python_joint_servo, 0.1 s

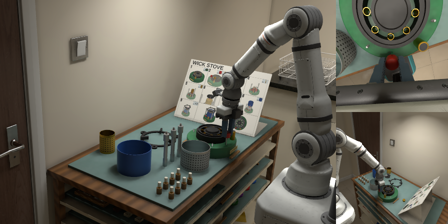R joints 17 11 130 -1 39 0, 423 -111 115, 0 -1 -100, -28 -96 1, 25. Torso joints 508. Base. Camera -226 1359 815, 50 -79 -36, -83 -55 5
arm.servo_j([0.294, 0.200, 2.262, -0.010, 0.674, -0.001])
arm.gripper.move(0.025)
torso.move(0.508)
base.move(0.000, 0.000, 0.000)

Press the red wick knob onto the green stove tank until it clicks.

arm.servo_j([0.293, 0.202, 2.260, -0.010, 0.674, 0.000])
arm.gripper.move(0.012)
